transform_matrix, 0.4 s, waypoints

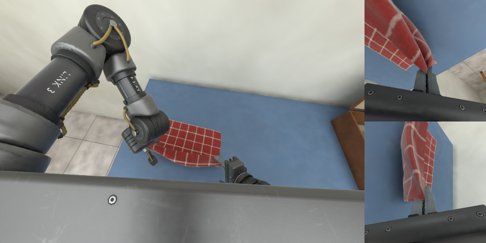R 294 -137 142, 68 44 -58, 57 18 80, 2. L 356 170 152, 33 12 -94, -34 94 0, 2. Base. Head 3 60. Camera 117 3 754, 50 3 -87, 5 -100 0
right matrix: -0.455 0.571 0.683 0.294 0.881 0.176 0.439 -0.137 0.131 0.802 -0.583 0.142; gripper: 0.002
left matrix: -0.880 -0.338 0.333 0.356 -0.316 0.941 0.122 0.170 -0.354 0.002 -0.935 0.152; gripper: 0.002
base: 0.000 0.000 0.000
head: 0.051 1.048

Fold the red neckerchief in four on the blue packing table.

right matrix: -0.455 0.571 0.683 0.322 0.881 0.177 0.439 -0.146 0.130 0.801 -0.584 0.146; gripper: 0.003
left matrix: -0.870 -0.337 0.361 0.386 -0.312 0.942 0.128 0.159 -0.383 -0.001 -0.924 0.159; gripper: 0.000
